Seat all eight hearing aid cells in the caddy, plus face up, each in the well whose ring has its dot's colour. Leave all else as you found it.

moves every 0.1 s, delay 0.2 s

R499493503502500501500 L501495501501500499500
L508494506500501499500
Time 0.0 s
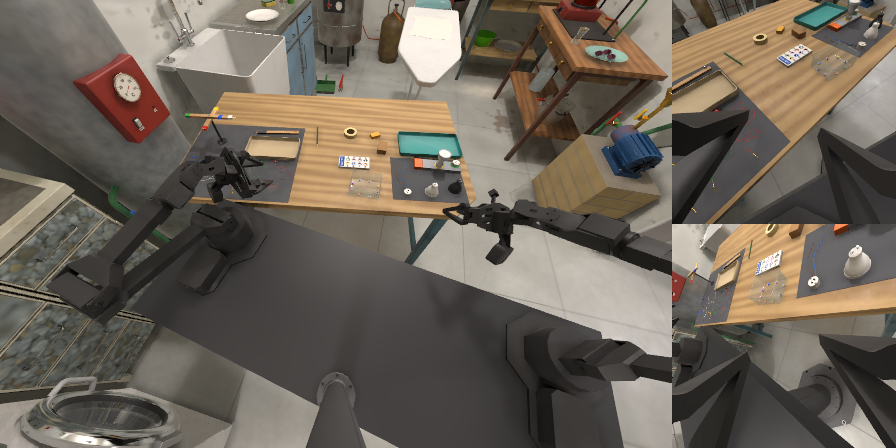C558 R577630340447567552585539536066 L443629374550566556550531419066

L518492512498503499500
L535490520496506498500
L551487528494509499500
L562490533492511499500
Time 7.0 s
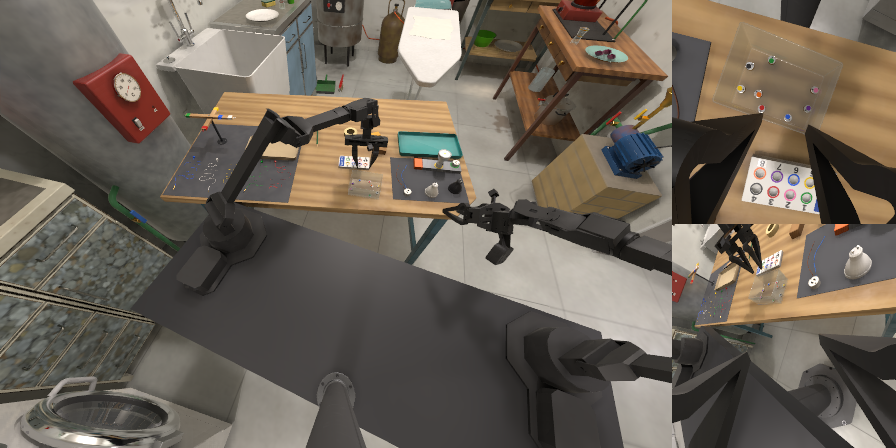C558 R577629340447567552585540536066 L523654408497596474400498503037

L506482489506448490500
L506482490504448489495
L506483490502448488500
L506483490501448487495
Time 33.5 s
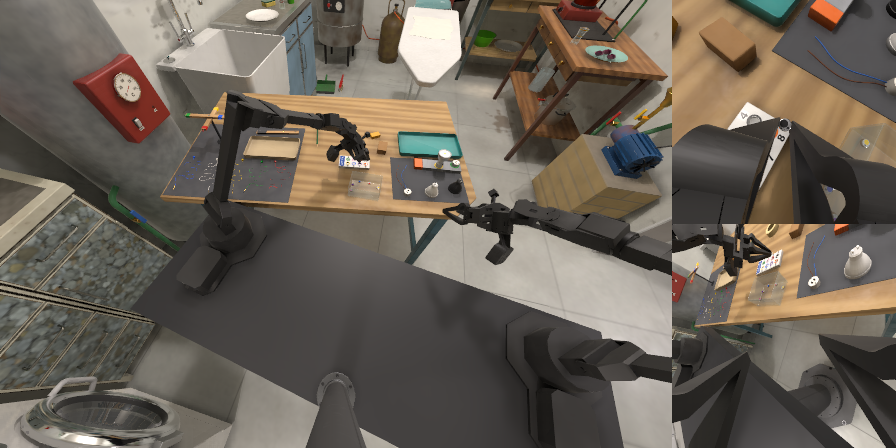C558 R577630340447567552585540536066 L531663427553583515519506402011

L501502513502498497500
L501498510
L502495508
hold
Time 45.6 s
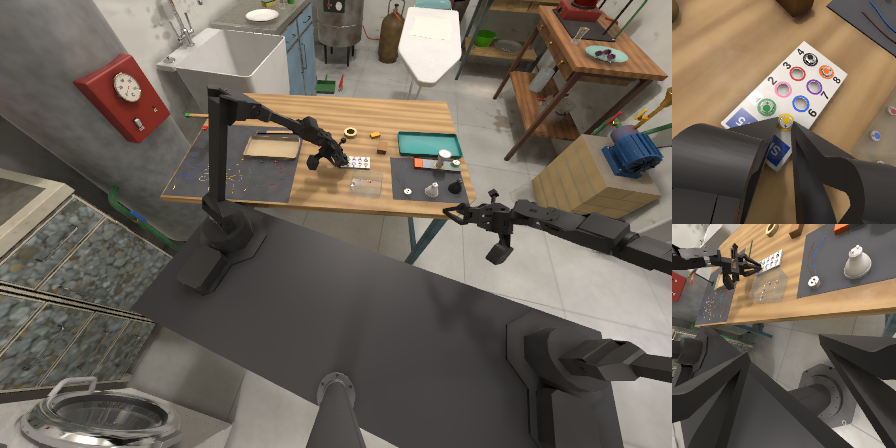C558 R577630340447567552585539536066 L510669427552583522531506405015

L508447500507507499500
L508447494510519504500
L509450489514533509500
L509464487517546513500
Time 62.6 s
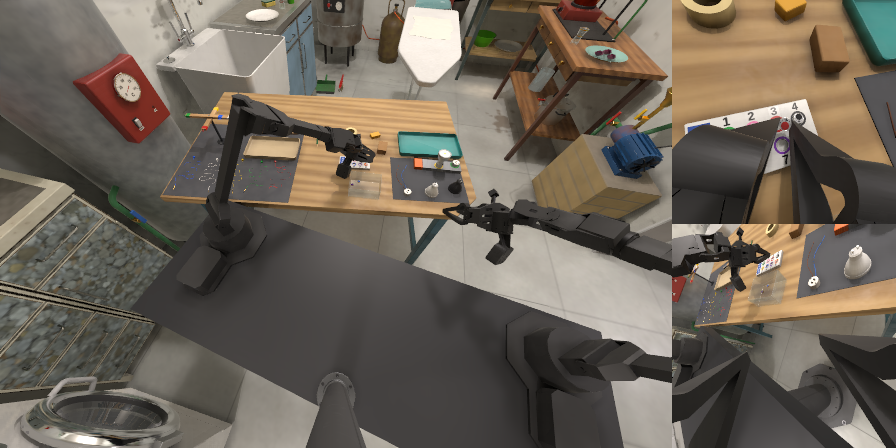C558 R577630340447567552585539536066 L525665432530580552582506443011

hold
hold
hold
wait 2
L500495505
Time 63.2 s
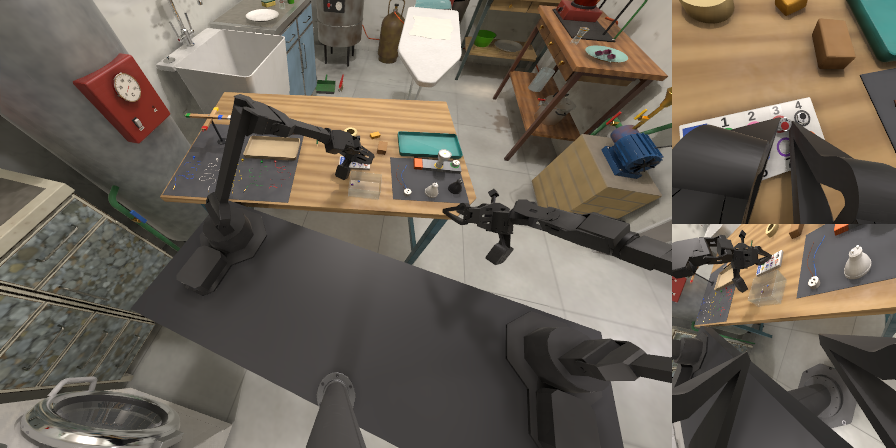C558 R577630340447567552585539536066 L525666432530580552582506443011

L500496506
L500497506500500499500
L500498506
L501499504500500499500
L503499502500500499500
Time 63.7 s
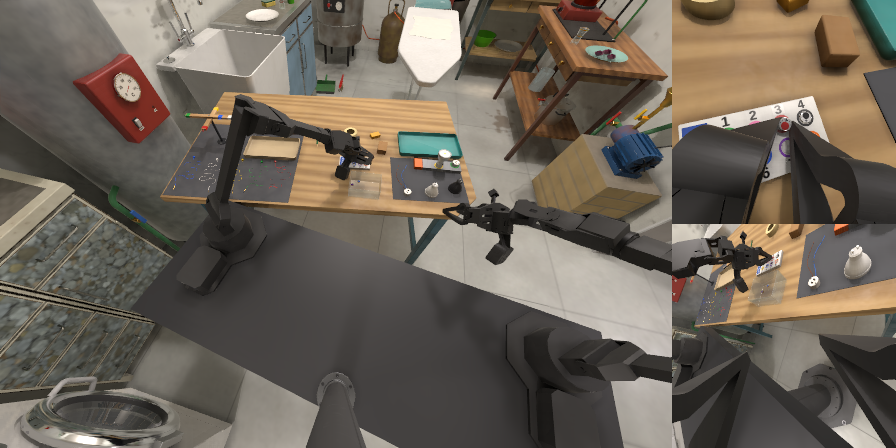C558 R577630340447567552585539536066 L524667432530580551581506442011

hold
hold
hold
hold
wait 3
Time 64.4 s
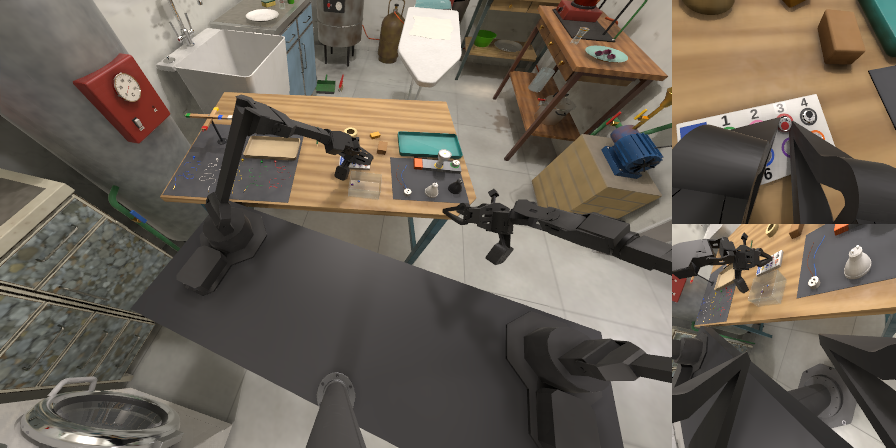C558 R577630340447567552585539536066 L524668432530581551582506442011

L503497502501500499510
L503497502501500499504
hold
hold
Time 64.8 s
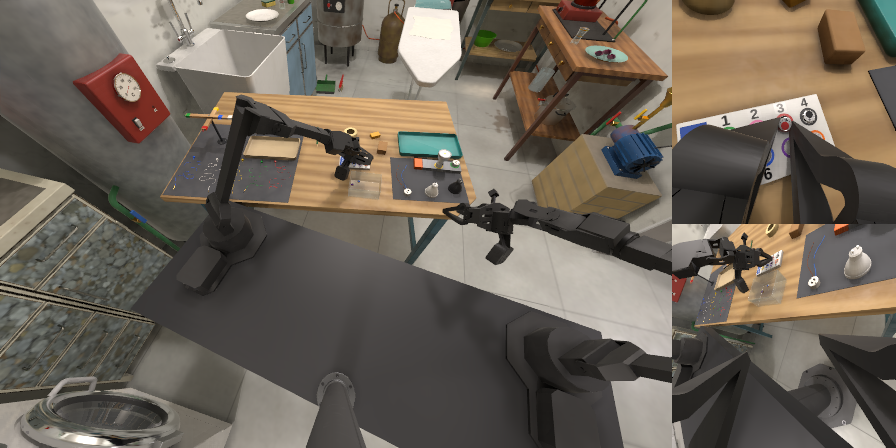C558 R577630340447567552585539536066 L524668432530581551581506442020

hold
hold
L506479504502500496505
L510462506504500494500
L509447502503500495500
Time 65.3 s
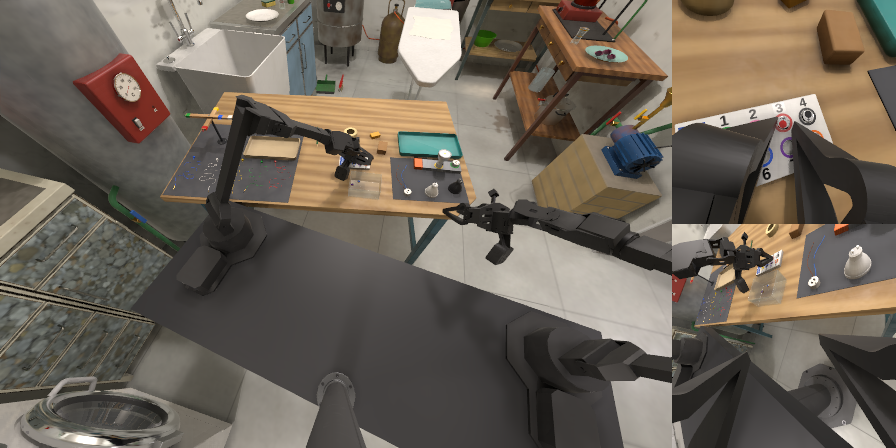C558 R577630340447567552585539536066 L524668432530581551581507442016

L508434495502499496500
L504436480499493497500
L501448463495487497500
L501461449492481498500
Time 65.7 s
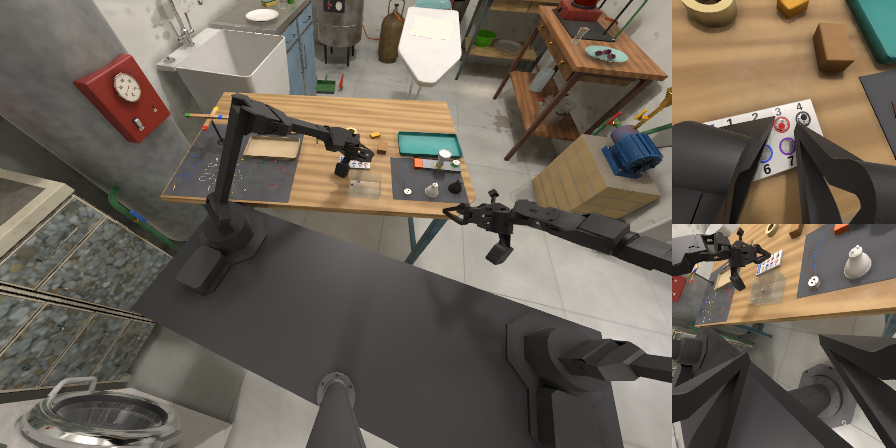C558 R577630340447567552585539536066 L524660432529581551582506443020

L501471441491479499500
L499480439492478501500
L498488441494479502500
L497505453496484503500
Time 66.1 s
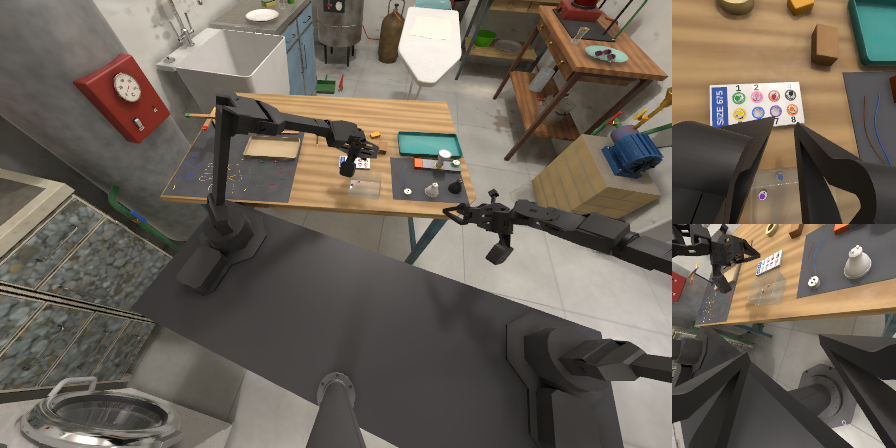C558 R577630340447567552585539536066 L523653417518586548592502461020

L498520468498490503500
L500526489499495501500
L501526505500497500500
L503517511
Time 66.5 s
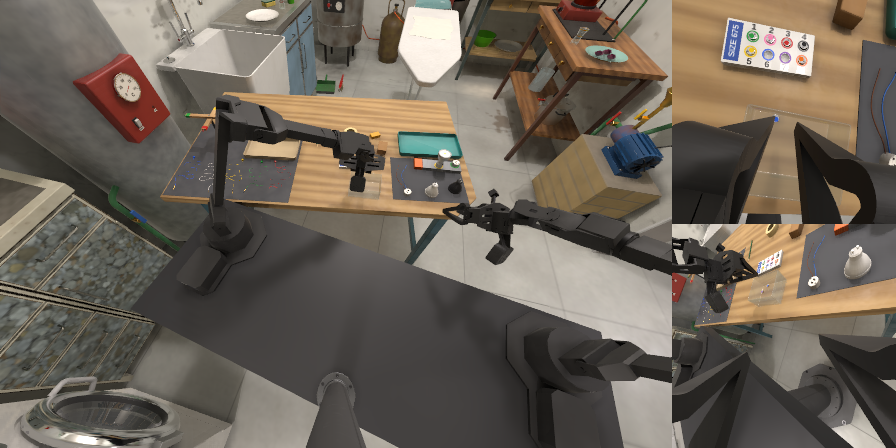C558 R577630340447567552585539536066 L523655403507589545597504477020

L503510512
L503503510
hold
hold
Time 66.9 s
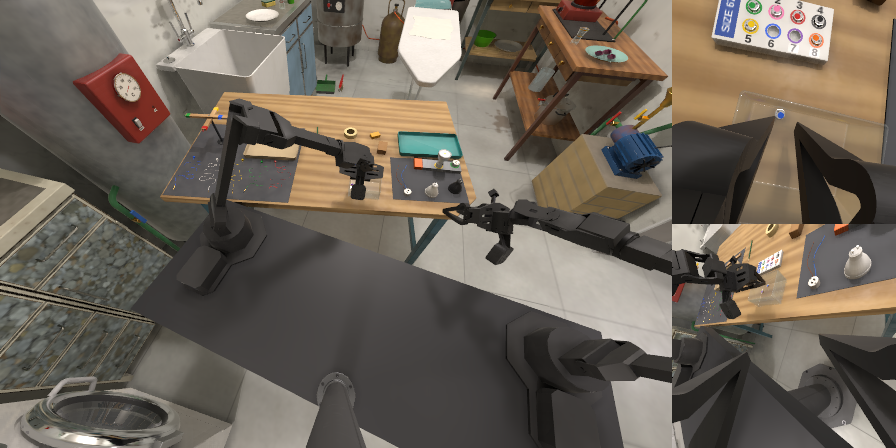C558 R577630340447567552585539536066 L522665404505589545598506479020

hold
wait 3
L502496505500500499500
L499501506
L499502507499500499500
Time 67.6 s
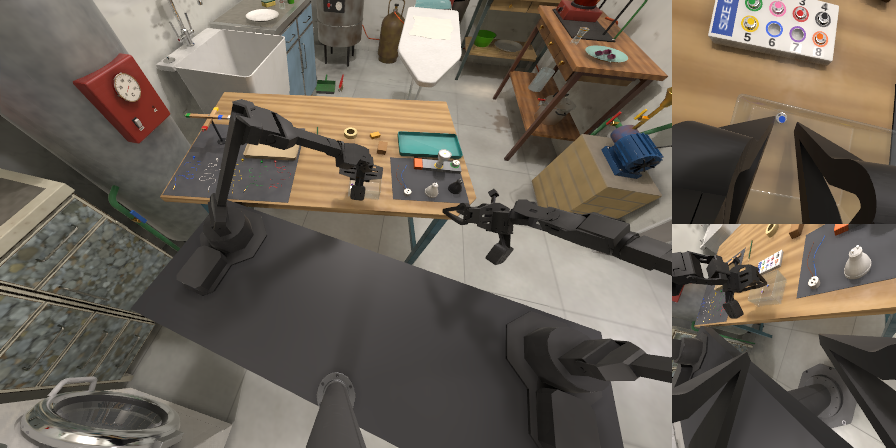C558 R577630340447567552585539536066 L522666404504589545598506479020

L499501507
L500502507
L501504506500499498500
L501506504500499499500
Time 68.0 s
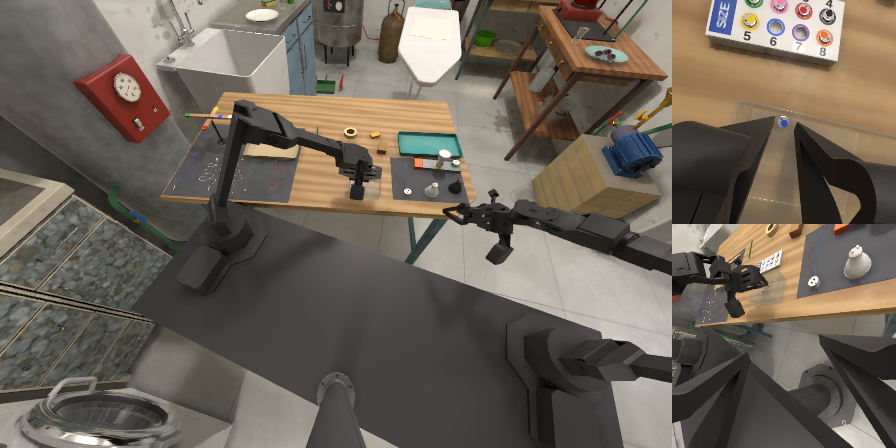C558 R577630340447567552585539536066 L521668405504590544598505479020

L501506502500500500500
L501504501
hold
L501500501500500500494
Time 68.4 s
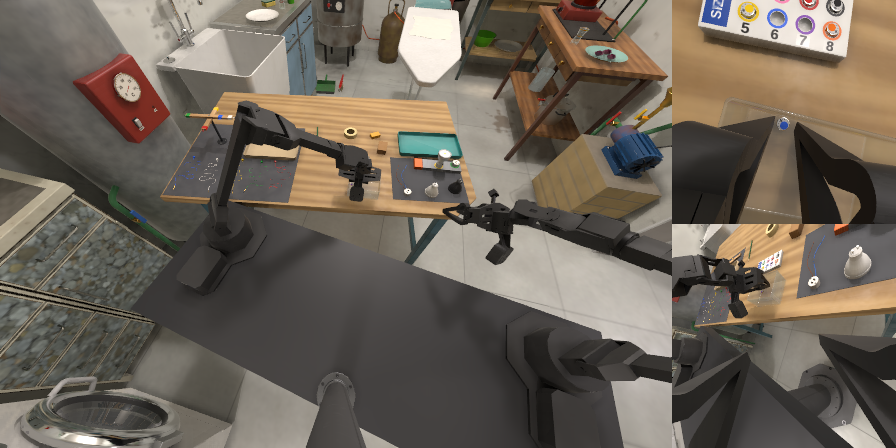C558 R577630340447567552585539536066 L521670406504590543598506479020

hold
L501500501500500500495
hold
L501500501500500500497
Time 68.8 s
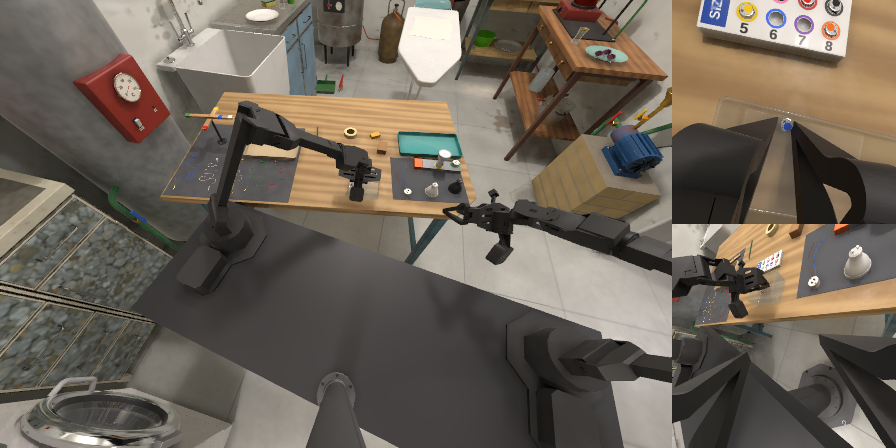C558 R577630340447567552585539536066 L521670406504590543597506478011

hold
L501500501500500500497
L501500501500500500497
L501500501500500500497
L501500501500500500497
L501500501500500500497
L501490499501500499497
L503471495501501498497
L503452489502501497497
L503434482502500496497
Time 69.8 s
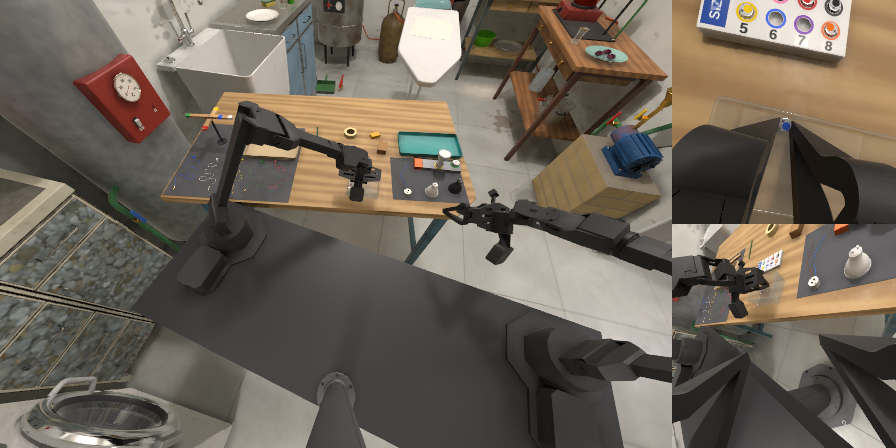C558 R577630340447567552585539536066 L521670406504590543597506478011

L503431486504502494497
L501442501506506493497
L499459521509512493497
L498474540512516494497
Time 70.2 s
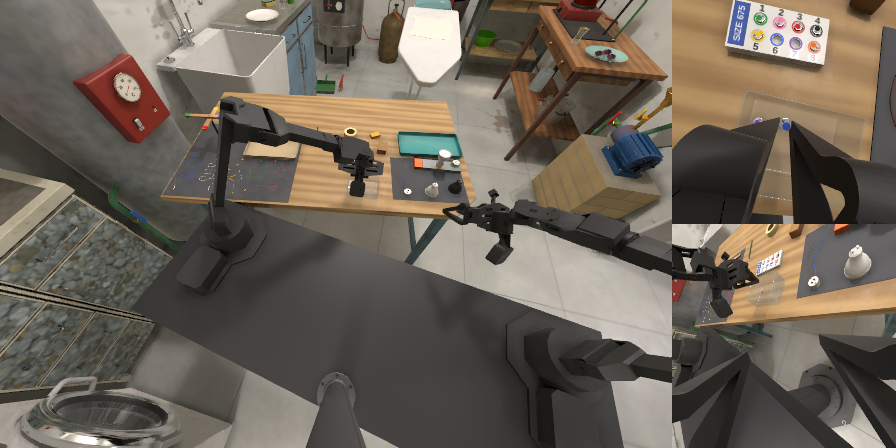C558 R577630340447567552585539536066 L521655401506589545597505477010

L497492551512517495497
L497510554510517497497
L499519551508515497500
L502524545507513498500
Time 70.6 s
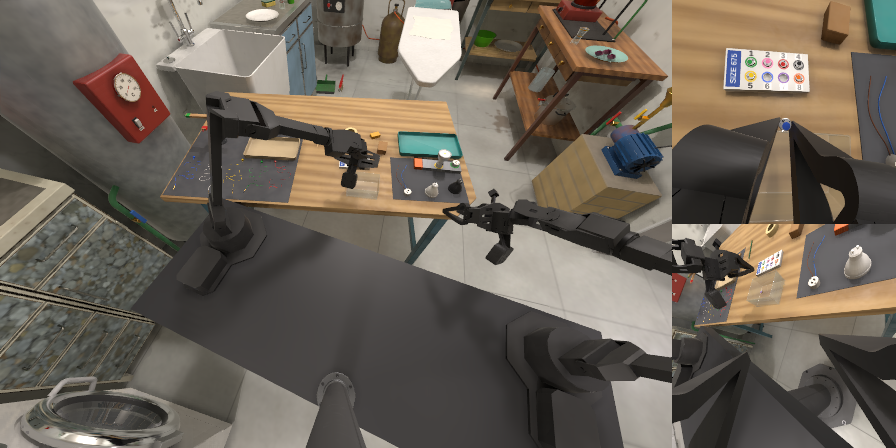C558 R577630340447567552585539536066 L520653413518583552592505460010

L502521536505510498500
L499518524503506498497
L497514515
L497509509501501498497
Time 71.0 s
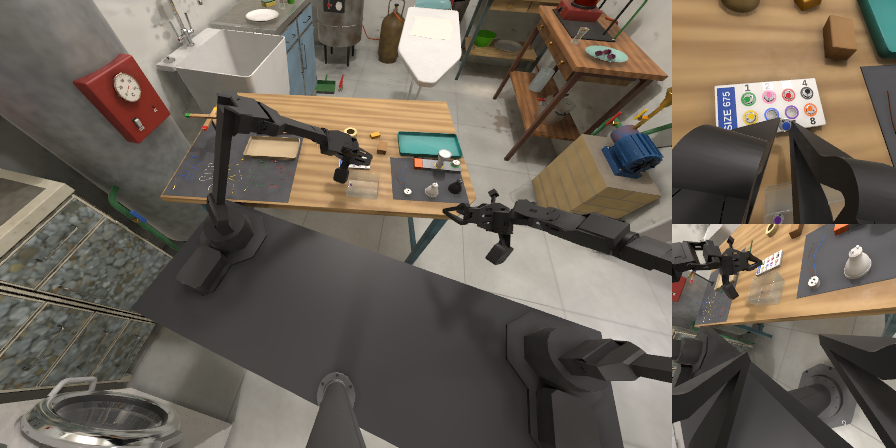C558 R577630340447567552585539536066 L519662425525581553587506450010

L498505506501501499497
hold
hold
L500496503
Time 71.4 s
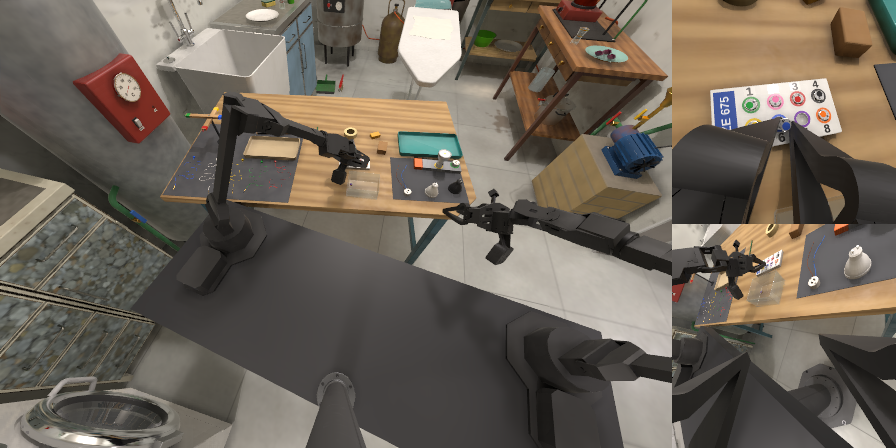C558 R577630340447567552585539536066 L518666427526581553586506449010

hold
hold
L500495503
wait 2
L500496504
L499496506
L499498506500500499500
L499498506
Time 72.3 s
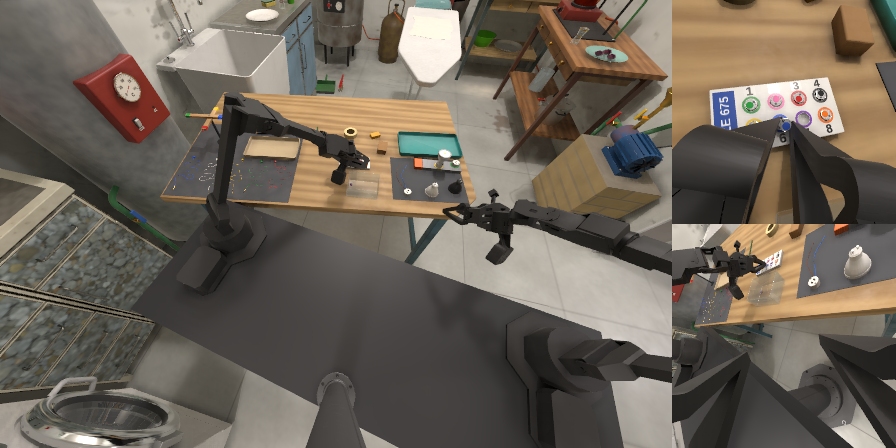C558 R577630340447567552585539536066 L518667427526581553586506449010

L501500503500500499500
L502500501500500500500
L503499501
L503498501500500499497
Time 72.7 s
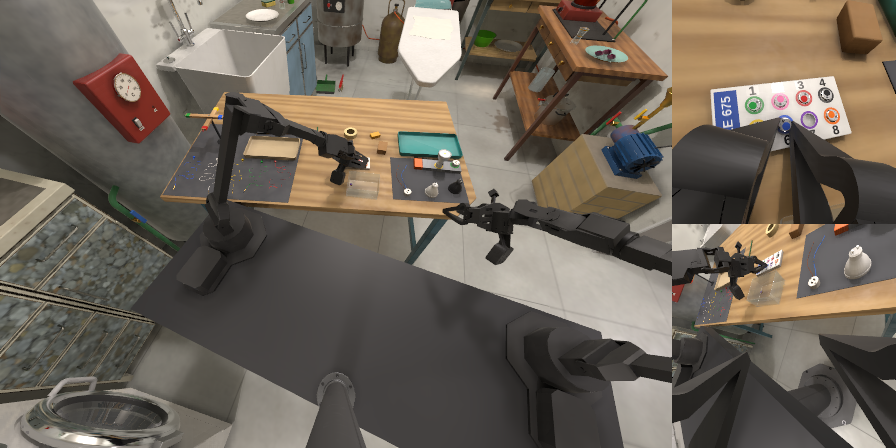C558 R577630340447567552585539536066 L518668427525581552586506449010

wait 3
L503498501500500499497
L503498501500500499497
hold
hold
L503498501501500500510
L503498501501500500504
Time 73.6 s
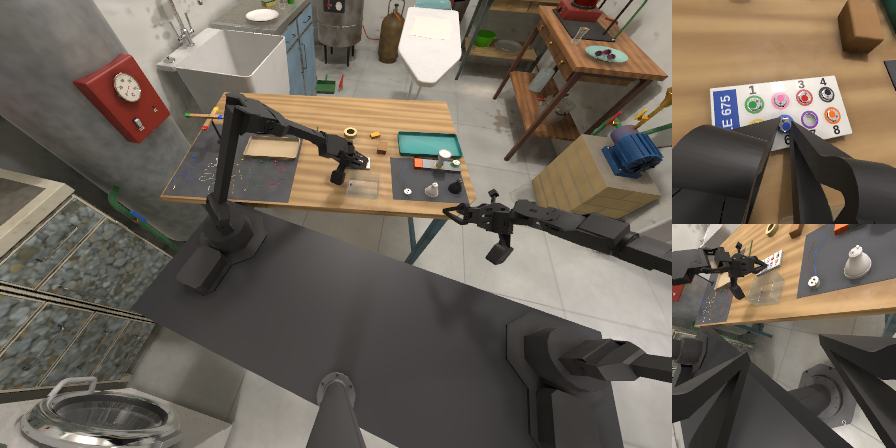C558 R577630340447567552585539536066 L518668427525581552586506449011

hold
L502498501500500499500
hold
L505493500500501498500
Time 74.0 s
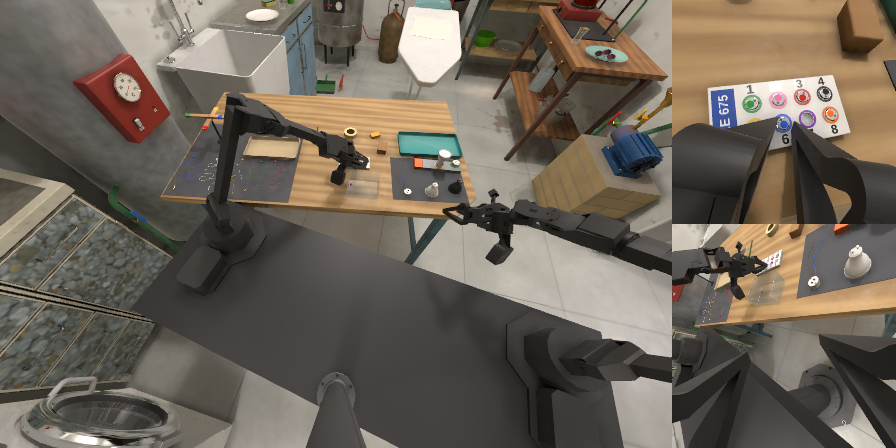C558 R577630340447567552585539536066 L518668427525581553586507449014

L508487499501501497500
L509485499
L509484499502501497505
L508484500
L508484501502501497500
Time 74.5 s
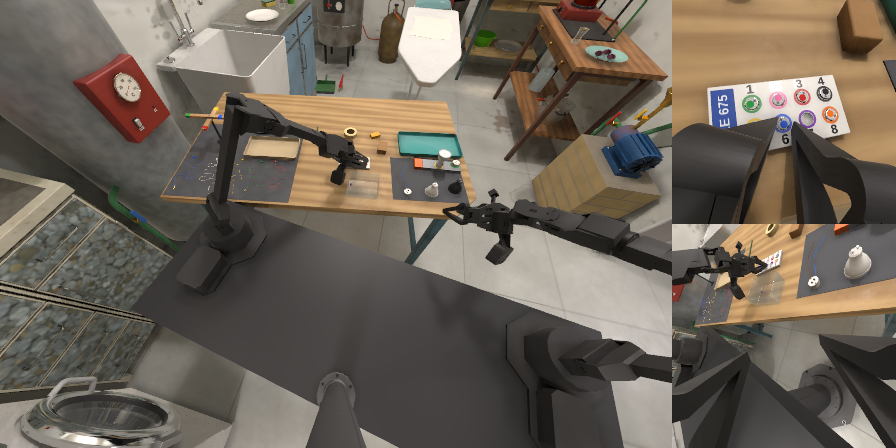C558 R577630340447567552585539536066 L518668427525581552586506449014

L507484503
hold
hold
hold
hold
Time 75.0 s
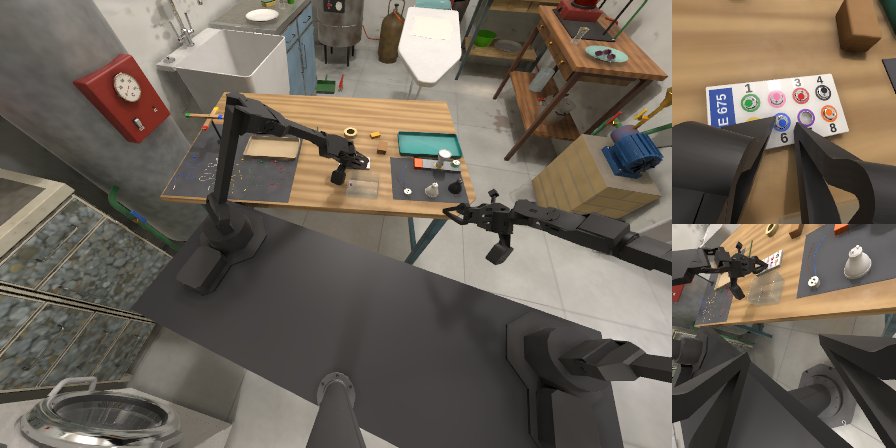C558 R577630340447567552585539536066 L518668427525582552585506448019

L508473505503500495500
L510462506504500494500
L510451503503498494500
L510443499501494494500
L509442491497483492500
L509447482492470490500
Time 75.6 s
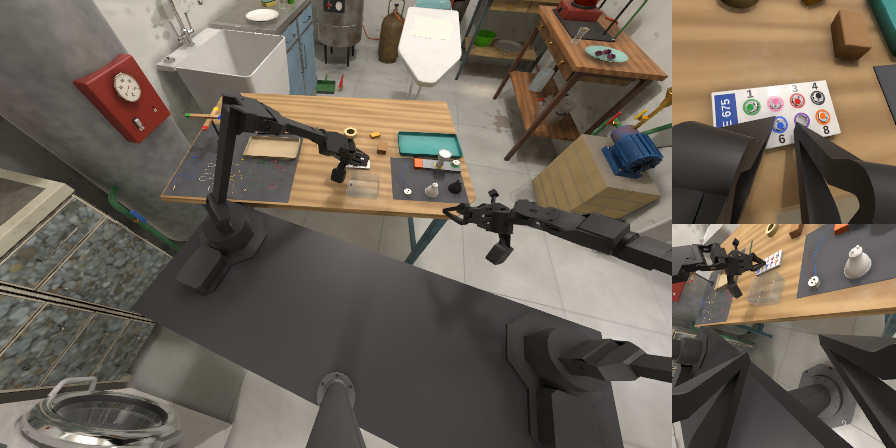C558 R577630340447567552585539536066 L518662427525581553587505450019

L509463477489458488500
L508478476487451489500
L506485477487447490500
L504492478488446491500
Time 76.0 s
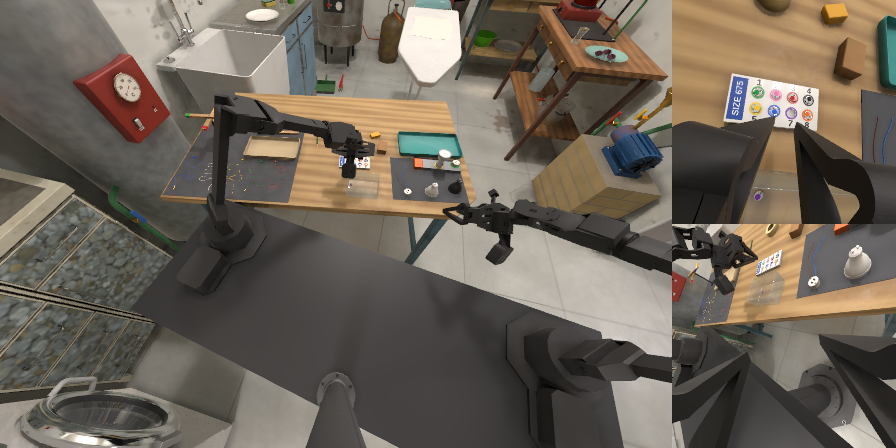C558 R577630340447567552585539536066 L519654422514585551598495481019

L504491478490445492500
L505489477492445493500
L506489476493446495500
L506491475494447497500
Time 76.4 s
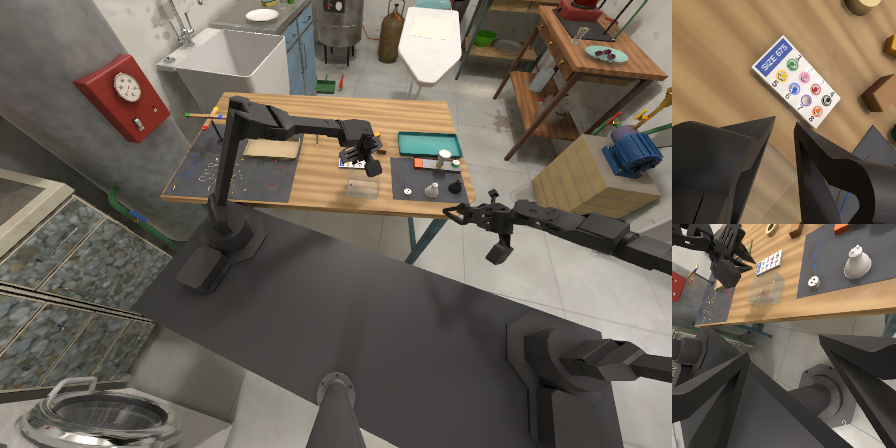C558 R577630340447567552585539536066 L518654415493591541590488542019

L506494474495450499500
L504500473496455500500
L500510478497467501500
L496520486498479501500
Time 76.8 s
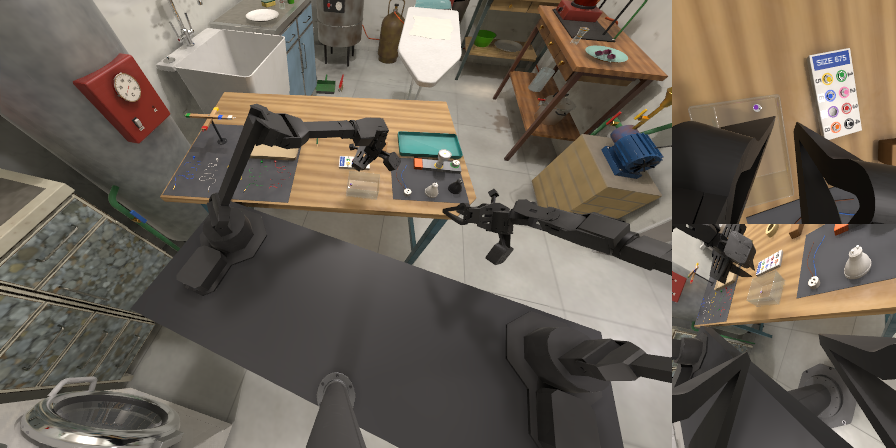C558 R577630340447567552585539536066 L519654407474593525550491586019

L494523494499489500500
L493521500
L494517502500498499500
L495511504
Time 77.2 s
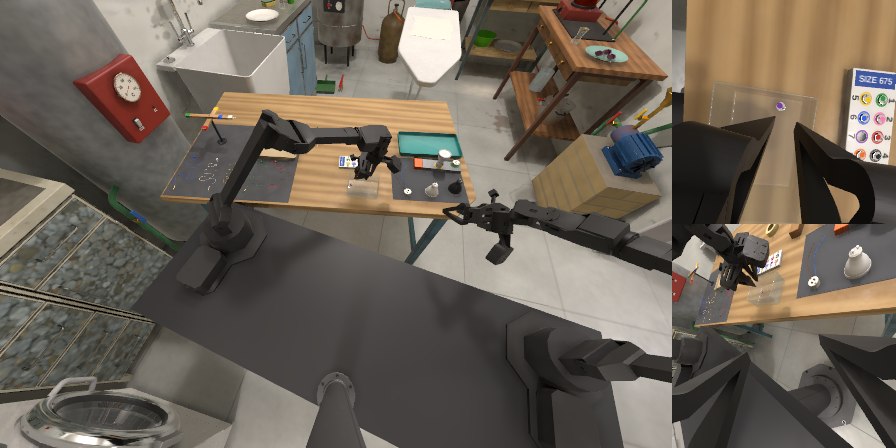C558 R577630340447567552585539536066 L517661403467593515528494596019

hold
hold
hold
hold
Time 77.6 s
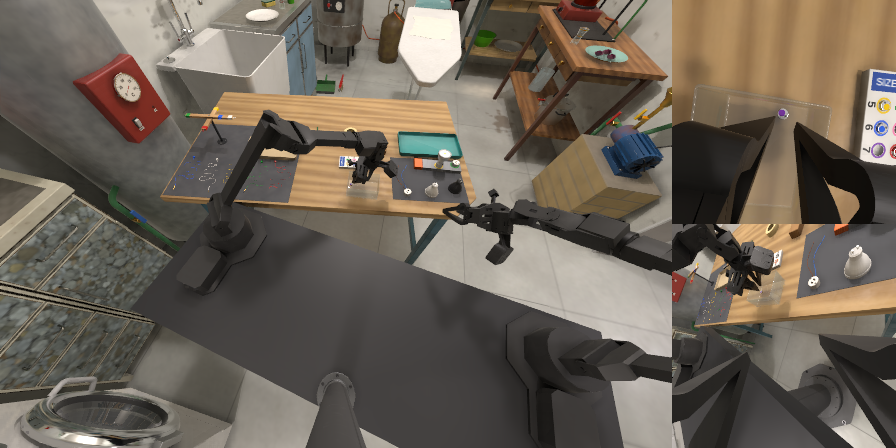C558 R577630340447567552585539536066 L516666403467593515528495596019

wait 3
L499493504501499498500
L497492505502500497500
L496499505501500497500
L496504505501500498500
L498505503500500499500
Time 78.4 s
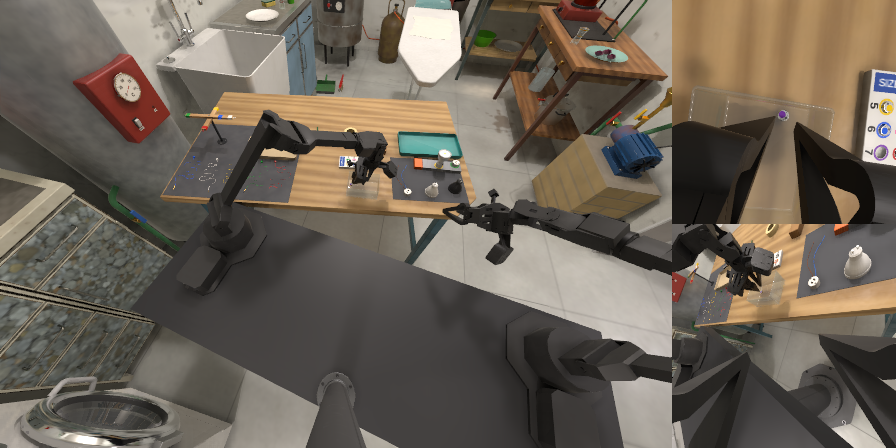C558 R577630340447567552585539536066 L515667403467593515528495596019

L499505501500500500500
L499504500
hold
L500499501500500500494
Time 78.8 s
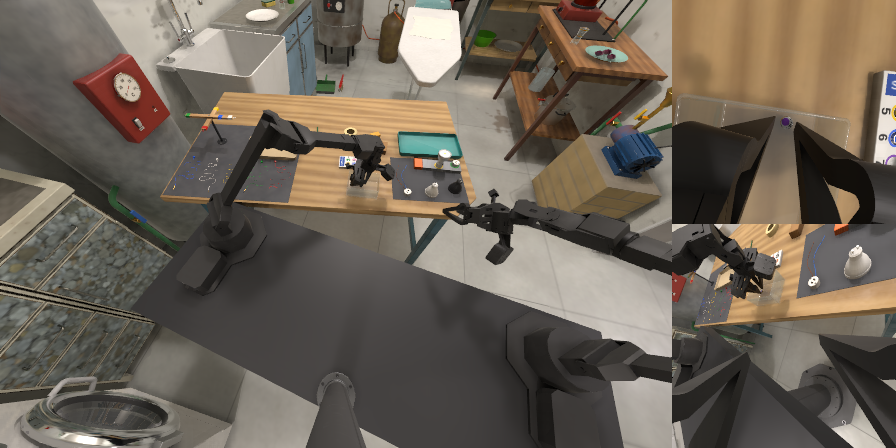C558 R577630340447567552585539536066 L514670403467593514529495596019

hold
L500499501500500500495
hold
hold
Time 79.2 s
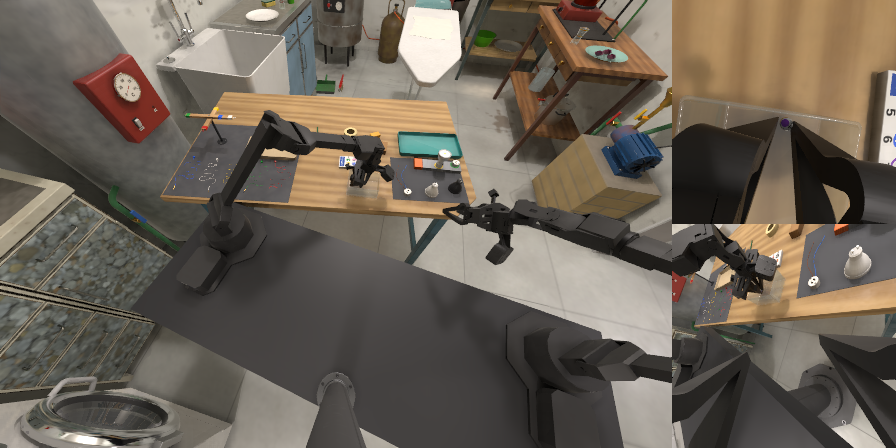C558 R577630340447567552585539536066 L514670403467593514529496596011

hold
L508476501501500497497
L515453500502501495497
L522433499503501494497
L527421499503503493497
L523431504502514492497
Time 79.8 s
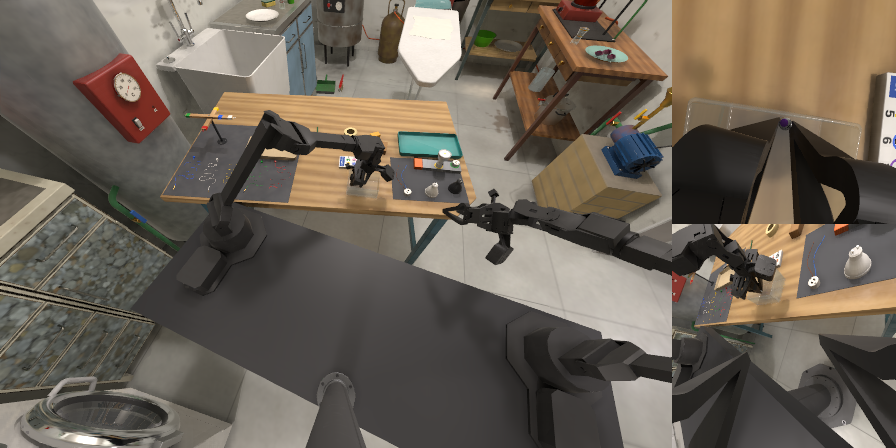C558 R577630340447567552585539536066 L514668402465593514529497596011

L516450510501527492497
L511466517501539492497
L509475521502547492497
L507481523504551494497
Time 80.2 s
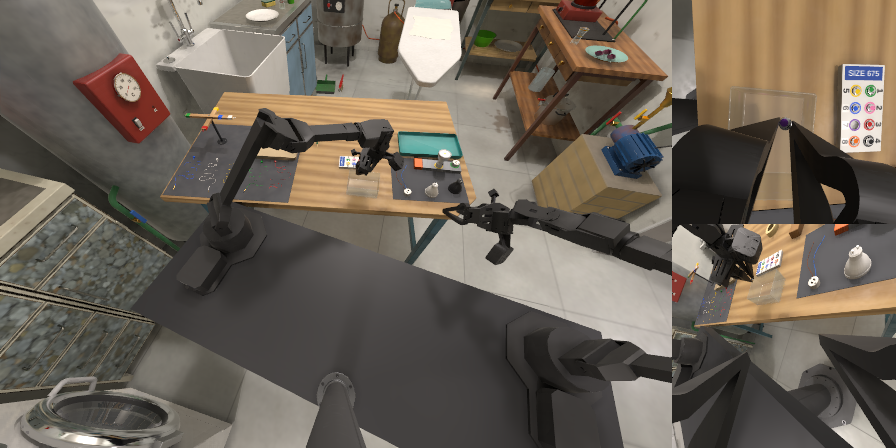C558 R577630340447567552585539536066 L520653403472594518545496589011

L506482524506552495497
L506484524508552496497
L506486524509552497497
L508491527511551499497
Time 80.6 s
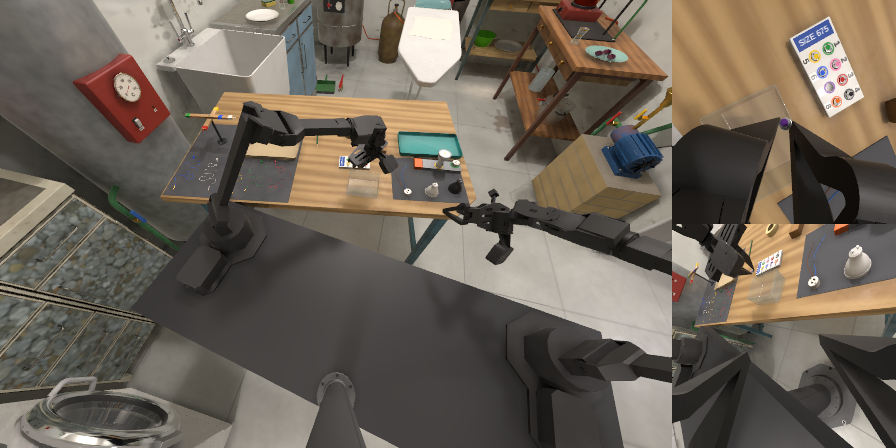C558 R577630340447567552585539536066 L521652409489595530586494550011

L509496530512550500497
L508506530513549502500
L507514529513548503500
L506514527514543503500
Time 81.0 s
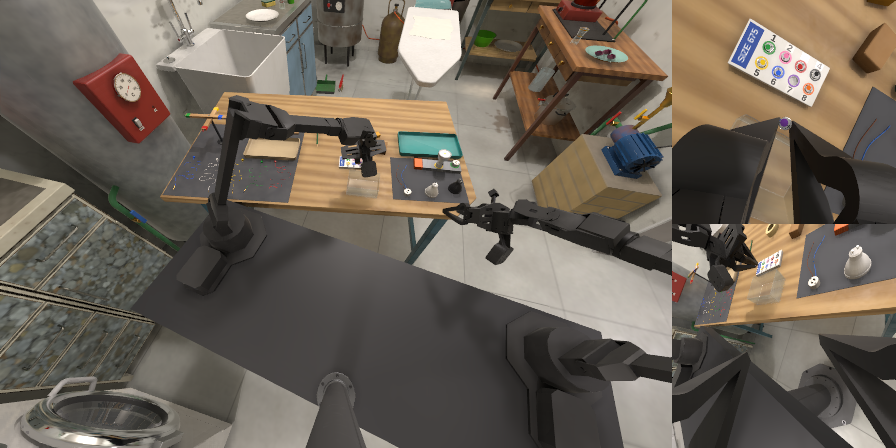C558 R577630340447567552585539536066 L523655416507592539600495494011

L505513525513537502500
L502514520510527502500
L500512516507517500500
L499510511
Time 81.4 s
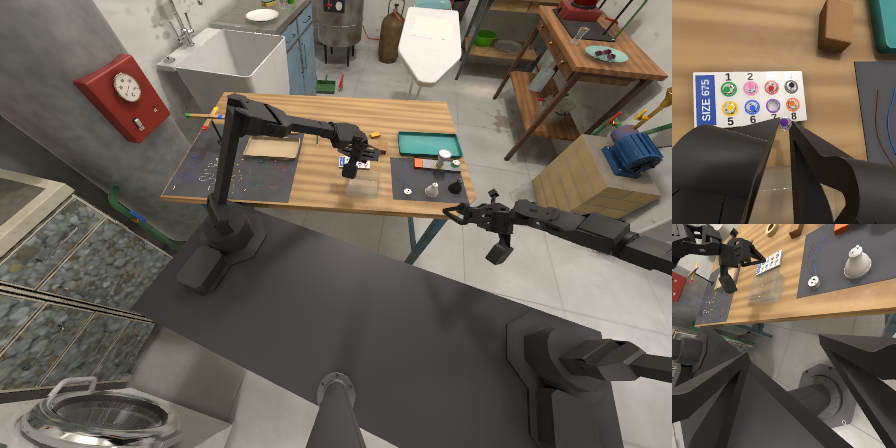C558 R577630340447567552585539536066 L525661423523587544586504448011

L499507508
hold
hold
hold
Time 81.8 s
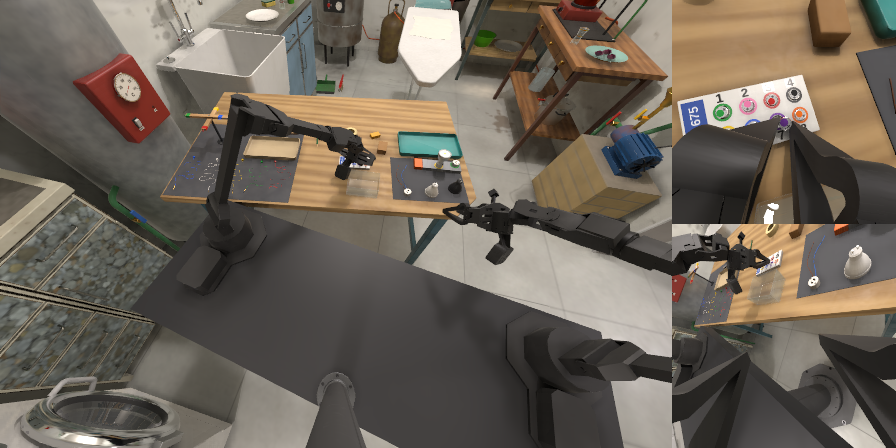C558 R577630340447567552585539536066 L524666426527586544580506440011

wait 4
L500495505
L499496507500499499500
L499497507
hold
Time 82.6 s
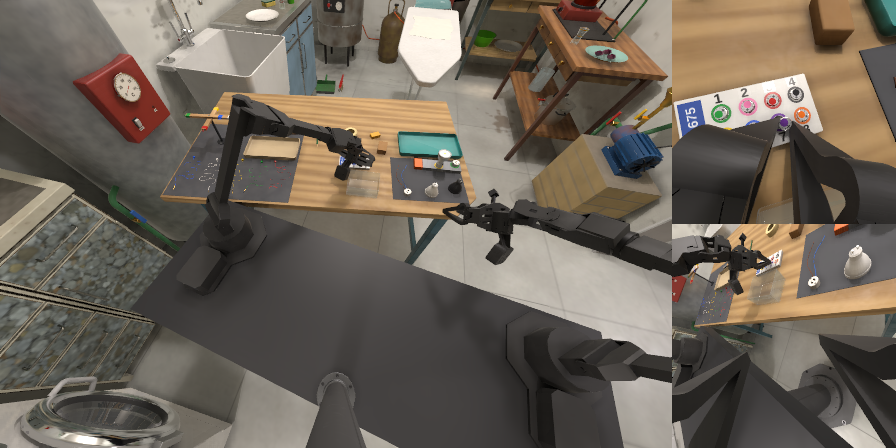C558 R577630340447567552585539536066 L524667426527586544580506440011

L501496504501500499500
L503497502
L503497501501501499500
hold
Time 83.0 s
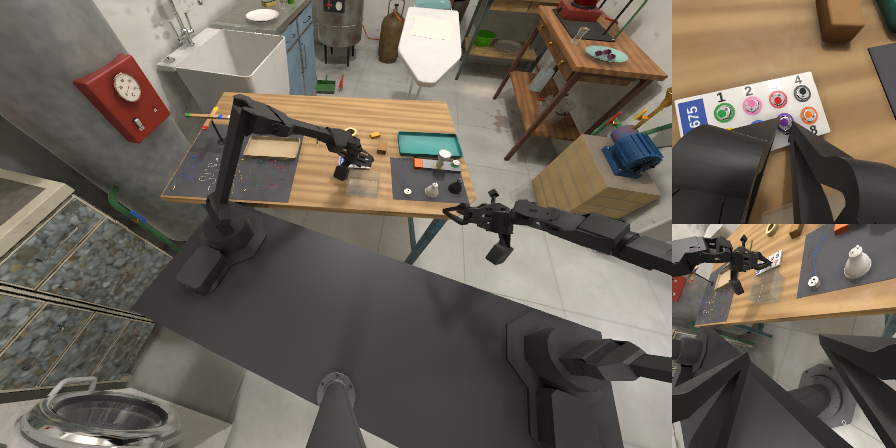C558 R577630340447567552585539536066 L523668427526586544580506441011

L503496501500500499497
L503497501500500499497
L503496501500500499497
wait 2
L503496501501500500510
L503496501501500500503
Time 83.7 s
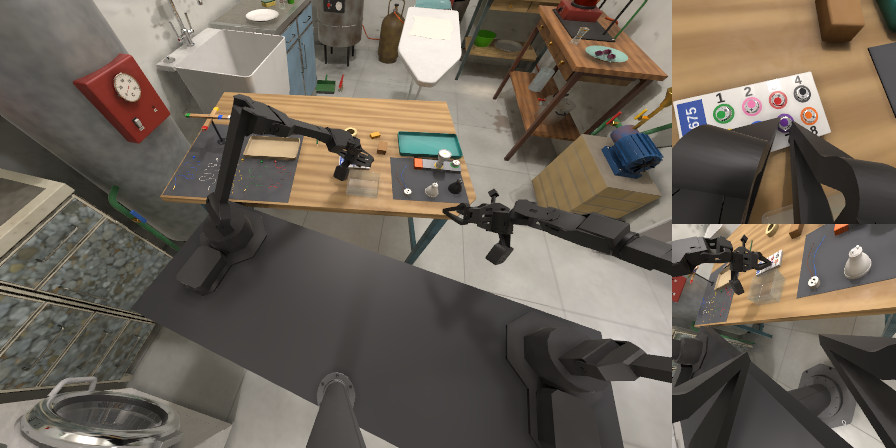C558 R577630340447567552585539536066 L523668427526586544580506440011

hold
hold
hold
hold
hold
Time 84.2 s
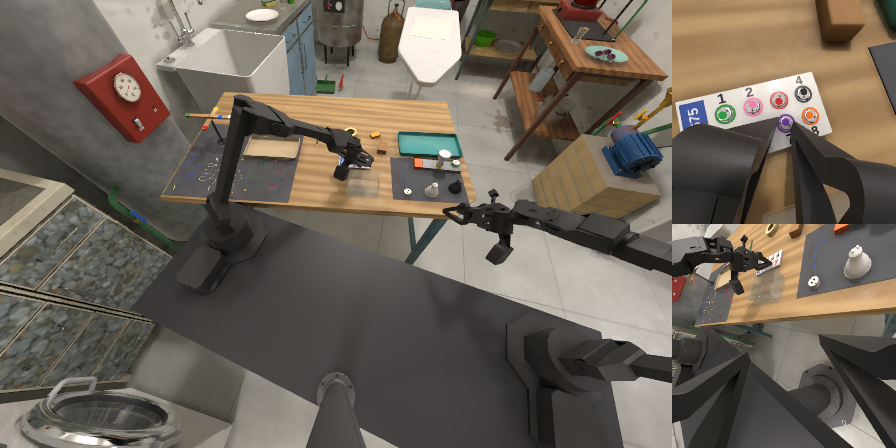C558 R577630340447567552585539536066 L523668427525586544580507440014

hold
L507480503502500496506
L508464505504500494516
L501454501503500495500
L492447496503500497513
L482453489505499498500
